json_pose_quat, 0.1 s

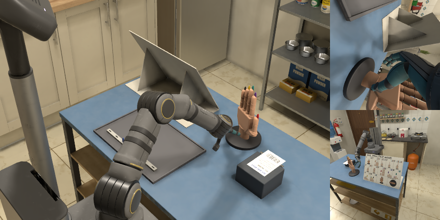R 671 141 75, 74 -17 -65, 23 97 0, 66, tips 13 0 104, 20 78 105, 5 79 105. Base. Camera -349 -677 1111, 52 61 -59, 76 -65 0
{"arm": {"position": [0.671, 0.141, 0.075], "rotation": [0.418, 0.102, 0.901, -0.049], "gripper": 0.066, "thumb": [0.013, 0.000, 0.104], "index": [0.020, 0.078, 0.105], "middle": [0.005, 0.079, 0.105]}, "base": [0.000, 0.000, 0.000]}

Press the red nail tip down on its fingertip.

{"arm": {"position": [0.666, 0.138, 0.086], "rotation": [0.421, 0.104, 0.900, -0.046], "gripper": 0.067, "index": [0.020, 0.079, 0.105]}}
